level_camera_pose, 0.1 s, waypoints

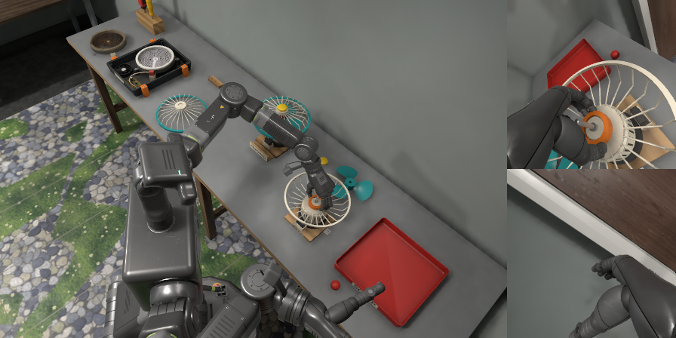R 225 621 160, 98 -12 16, 16 -2 -99, 96, tips 15 -12 123, 21 106 124, 4 106 125, -13 107 122, -28 104 102. L 243 1172 735, 0 100 2, -62 -2 78, 49, tips 15 -15 124, 24 -79 125, 6 -79 125, -10 -42 56, -22 -42 51. Base. Camera 1298, 1 80 60, 100 -1 0
R556655290598488516516498401096t500500500i500500500m500500500r500500500l500500500 L561793434500600502438498578049t500500500i500500500m500500500r500500500l500500500 B500500500

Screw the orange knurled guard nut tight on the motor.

L561793434500600501473499596035t499497500i500502500m500502501l501500500
